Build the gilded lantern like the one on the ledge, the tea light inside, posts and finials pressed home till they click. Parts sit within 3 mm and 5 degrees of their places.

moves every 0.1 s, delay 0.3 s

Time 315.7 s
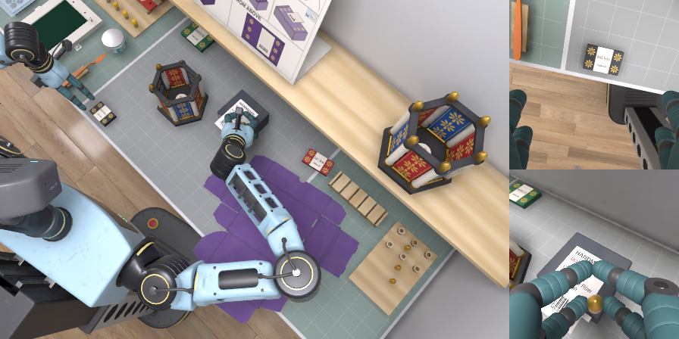C573 R492747362514564575598500483000t519493629i519505629m481514631r481488631e523697253 L372740380500600500584500446112t519566631i519434631m481434631r481566631e301703357

R451484550501493500500i500502501e472489558
R452485550501494500500i500501500r500505498e469493555
R452485551501494500500t500502499i500497499m500491497r500508497e465494552
R453487551501493501500t500507496i500489494m500484493r500516493
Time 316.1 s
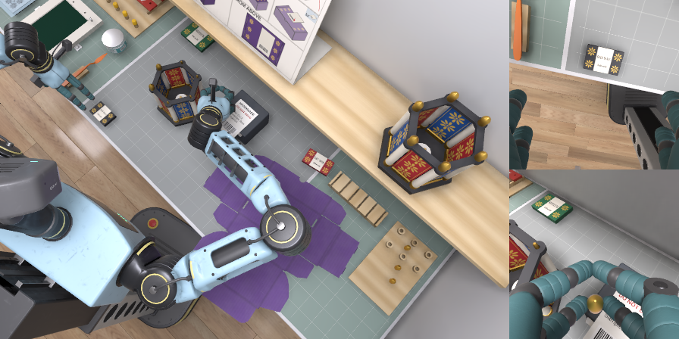C573 R475742379508565576600499490000t519492630i519506629m481514631r481488631e517691275 L372740380500600500584500446112t519566631i519434631m481434631r481566631e301703357

R454490551501493501500t500510495i500485492m500480490r500520490
R457496550501492501500t500507497i500490495m500484493r500516493
R465502543501493500500t500500501i500501500m500494498r500506498
R477510531t500498501i500502501m500496499r500505498
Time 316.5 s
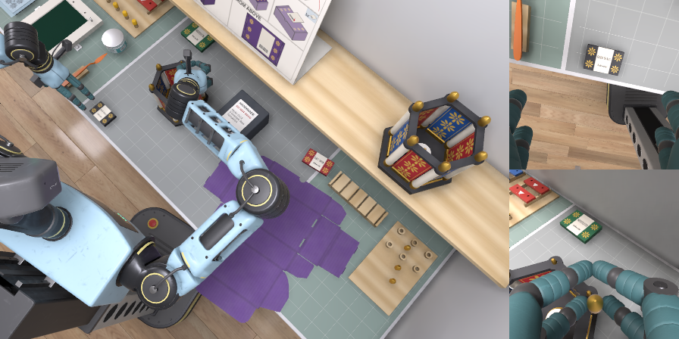C573 R457738398501565576600500498000t519493629i519505628m481513631r481488631e503689297 L372741380500600500584500446112t519566631i519434631m481434631r481566631e301703357

R489511518m500495498
R497508507
Rt500505498i500493497m500488495r500512495
Rt500510495i500486492m500481491r500519491
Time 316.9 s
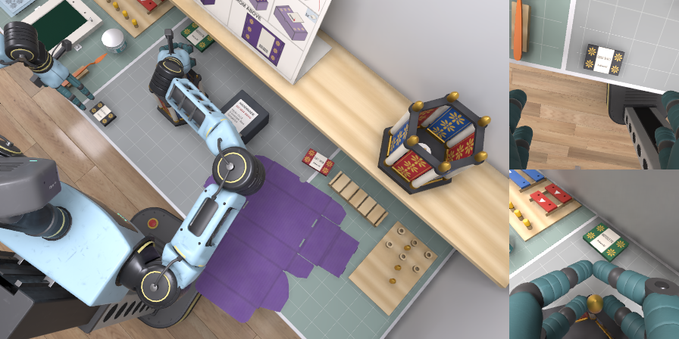C573 R448740410497565576600500504000t519492630i519506629m481514631r481487631e494692305 L371741380500600500584500446112t519566631i519434631m481434631r481566631e301703356

Rt500511495i500485492m500480491r500520490
Rt500503499i500495498m500489496r500511496
R501499499t500499501i500501501m500495499r500505499
Rt500498501i500501501
Rt500499500i500501500r500505498
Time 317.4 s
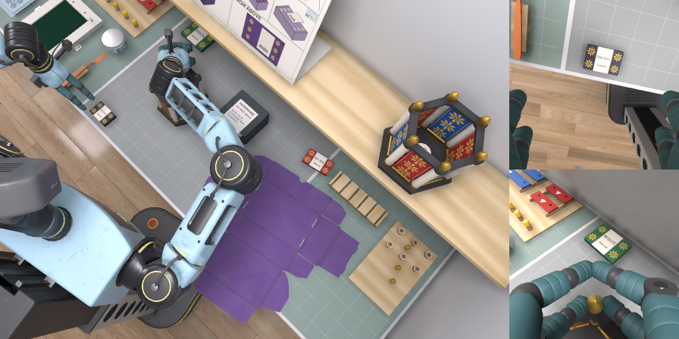C573 R447741411497564577600500505000t519493629i519505628m481514631r481488631e492693307 L372741380500600500584500446112t519566631i519434631m481434631r481566631e301703357

R502499498
Rt500505498i500493497m500488495r500512495
Rt500510496i500486493m500481491r500519491
Rt500510495i500485492m500480490r500520490
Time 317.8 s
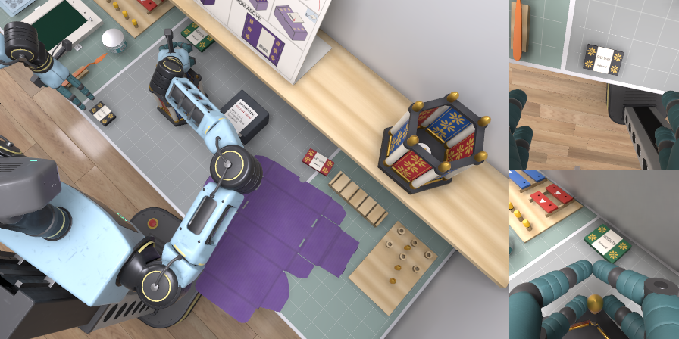C573 R447741411497564577600500505000t519491630i519506629m481514631r481487632e492693307 L372741380500600500584500446112t519566631i519434631m481434631r481566631e301703357

Rt500503499i500495498m500489496r500511496
Rt500499500i500501500m500496498r500505498
hold
Rt500499500i500501500m500495498r500505498
Rt500501499i500498499m500492497r500507497
R500501498t500506497i500491495m500485494r500514493
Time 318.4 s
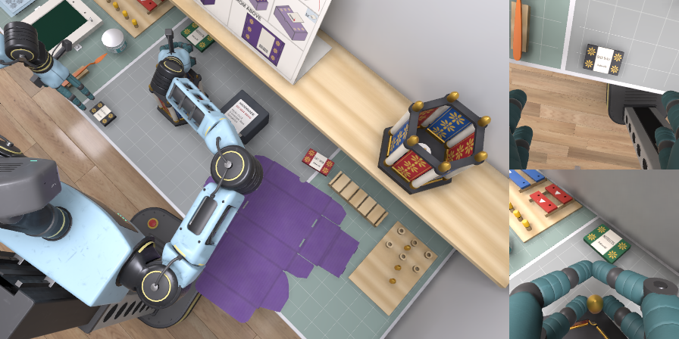C573 R448741411497564577600500505000t519492630i519506629m481515631r481488631e493693307 L372741380500600500584500446112t519566631i519434631m481434631r481566631e301703357

R499504498t500510495i500485492m500480491r500520490
R499506498t500508497i500489495m500483493r500516493
R500507498t500500501i500499500m500493498r500506498
R500507498t500498501i500502501m500495499r500504499
R500507498
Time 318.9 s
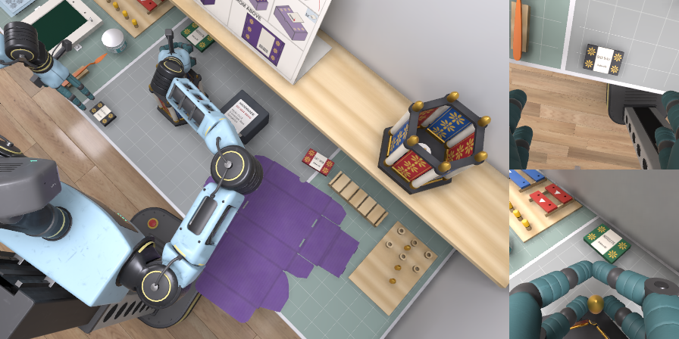C573 R448742411497564577600500505000t519493629i519505628m481514631r481489631e493694307 L372741380500600500584500446112t519566631i519434631m481434631r481566631e301703357

R500506499m500494498
R500505499t500504498i500494497m500488495r500511495
Rt500509496i500487494m500481492r500518492
Rt500510496i500485493m500480491r500520491
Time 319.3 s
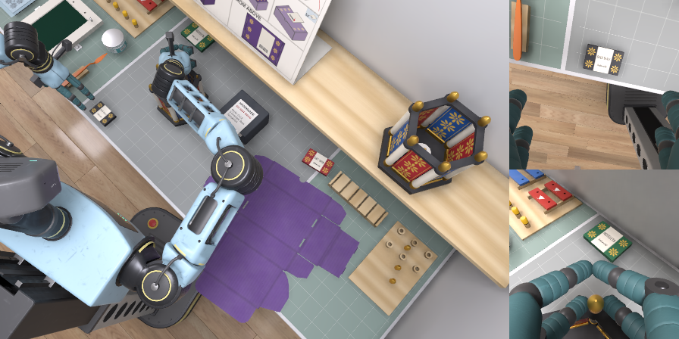C573 R447745411497564577600500505000t519491630i519506629m481515631r481488631e493695307 L372741380500600500584500446112t519566631i519434631m481434631r481566631e301703357

Rt500504499i500494497m500488495r500512495
Rt500499501i500502501m500496498r500505498
hold
Rt500499500
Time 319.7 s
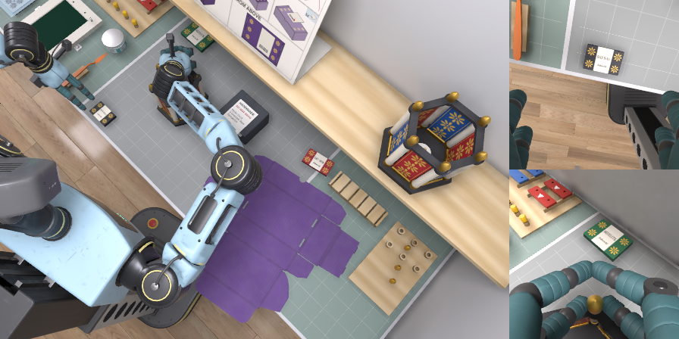C573 R447746411497564577600500505000t519493629i519504628m481513631r481488631e493696307 L372741380500600500584500446112t519566631i519434631m481434631r481566631e301703357

Rt500502499i500497498m500492497r500508497
Ri500496498m500491497r500509497
Rt500497500i500502500m500495498r500504498
R501497498t500490501i500511502m500502500r500497499
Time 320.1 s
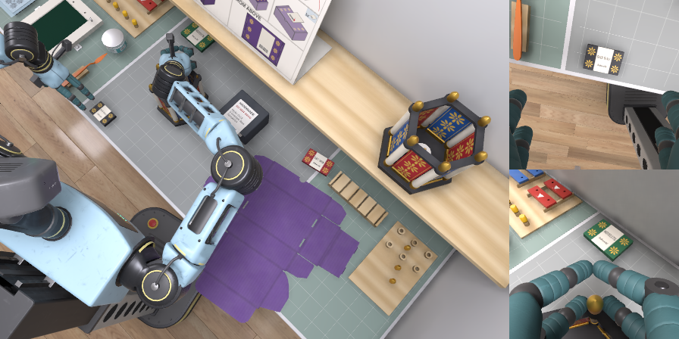C573 R447746411497564577600500505000t519492630i519506629m481514631r481487631e493696307 L372741380500600500584500446112t519566631i519434631m481434631r481566631e301703357

R501495498t500488501i500515502m500505500r500494500
R501492498t500491501i500512502r500494500
R501488498
R501486498r500498500
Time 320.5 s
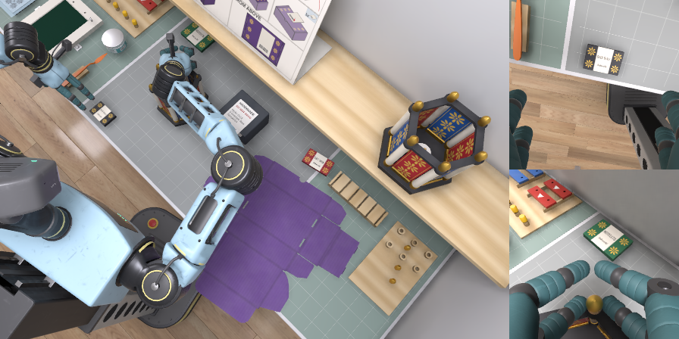C573 R448745411497564577600500505013t519484630i519513630m481516631r481485631e493695307 L372741380500600500584500446112t519566631i519434631m481434631r481566631e301703357

hold
R500494499t500501500i500499500
R500498499i500499500
hold
